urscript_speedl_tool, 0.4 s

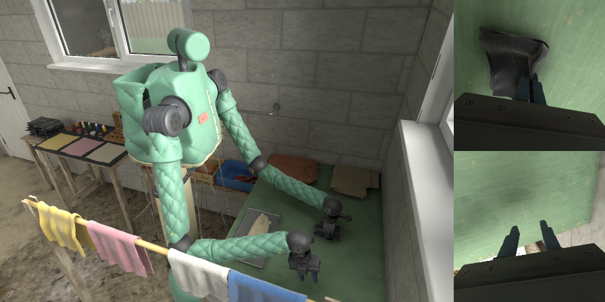R 266 1031 663, 25 96 -10, 89 -27 -36, 41. L 448 1145 976, 2 100 5, -37 6 -93, 4. Base. Camera 1974, -3 53 85, 100 6 0

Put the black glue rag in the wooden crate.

speedl(in_tool([0.007, 0.002, -0.007, 0.00, 0.00, 0.00]), a=5) # right
rq_move(161) # right
speedl(in_tool([-0.001, -0.015, -0.037, 0.00, 0.00, 0.00]), a=5) # left
rq_move(250) # left
set_base([0.000, 0.000, 0.000])
